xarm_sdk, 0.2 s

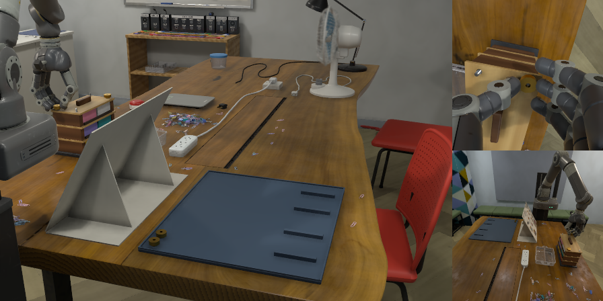R 573 221 175, 0 0 -100, -13 99 0, 19, tips 0 -21 175, 30 18 177, 0 21 178, -30 16 176. Base. Camera -765 -788 609, 89 30 -35, 32 -95 0
arm.set_servo_cartesian([572.9, 221.4, 175.0, 180.0, -0.2, -172.3])
arm.set_gripper_position(107)
arm.move_thumb(0.0, -21.3, 175.1)
arm.move_index(30.3, 17.8, 176.6)
arm.move_middle(0.0, 21.3, 178.0)
arm.move_ring(-30.3, 16.1, 176.4)
base.move(0.0, 0.0, 0.0)

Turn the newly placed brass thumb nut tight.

arm.set_servo_cartesian([572.8, 222.2, 175.7, 180.0, -0.2, -197.8])
arm.set_gripper_position(25)
arm.move_thumb(0.0, -14.1, 172.6)
arm.move_index(30.3, 17.4, 176.4)
arm.move_middle(0.0, 14.4, 176.0)
arm.move_ring(-30.3, 16.3, 176.8)
base.move(0.0, 0.1, 0.0)
